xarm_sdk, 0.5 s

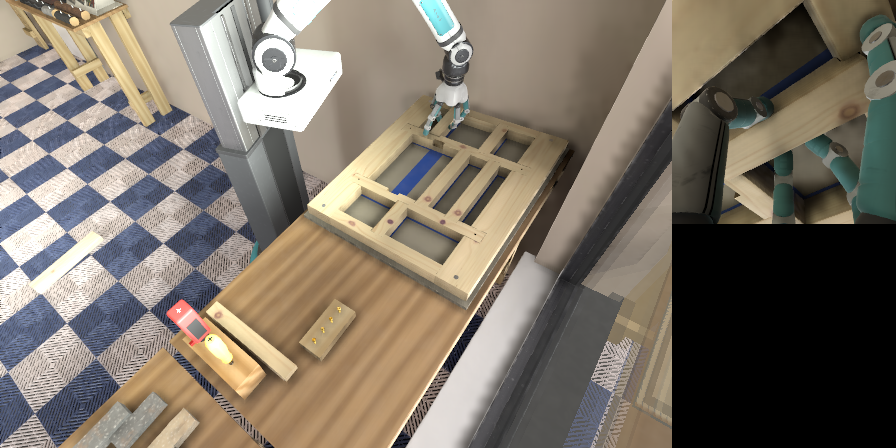R 517 253 59, -2 1 -100, 96 -30 -2, 38, tips 0 -28 147, 90 -30 145, 16 21 146, -16 21 146, -90 -30 144. Base. Camera 663 -887 900, -32 55 -77, 92 37 -11
arm.set_servo_cartesian([516.7, 253.2, 58.5, -178.9, -0.2, 72.8])
arm.set_gripper_position(206)
arm.move_thumb(0.0, -27.7, 147.0)
arm.move_index(90.1, -29.7, 144.8)
arm.move_middle(16.4, 21.4, 146.0)
arm.move_ring(-16.2, 21.5, 146.2)
arm.move_little(-90.4, -29.6, 144.1)
base.move(0.0, 0.0, 0.0)

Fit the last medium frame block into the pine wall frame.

arm.set_servo_cartesian([516.0, 253.7, 51.1, -179.2, 0.0, 72.7])
arm.set_gripper_position(216)
arm.move_thumb(0.0, -28.8, 147.0)
arm.move_index(90.1, -29.1, 144.4)
arm.move_middle(17.5, 21.9, 145.9)
arm.move_ring(-16.4, 21.9, 145.1)
arm.move_little(-89.6, -29.0, 144.8)
